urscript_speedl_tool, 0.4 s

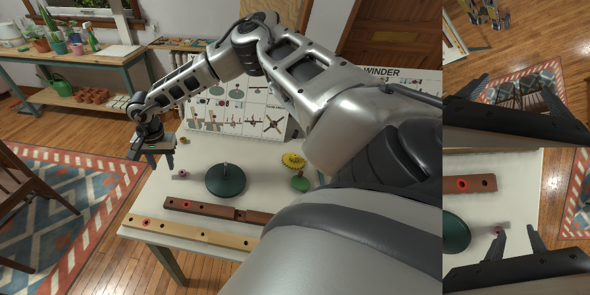R -184 443 382, 0 100 0, -100 0 0, 44. L -499 -44 -156, 0 100 0, -71 0 -71, 110. Base. Head -45 44. Camera 502, 0 69 72, 100 0 0

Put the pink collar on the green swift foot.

speedl(in_tool([-0.005, -0.030, 0.000, 0.00, 0.00, 0.00]), a=5) # right
rq_move(153) # right
speedl(in_tool([0.000, 0.000, 0.000, 0.00, 0.00, 0.00]), a=5) # left
rq_move(0) # left
set_base([0.000, 0.000, 0.000])
set_head([0.00, 0.00])
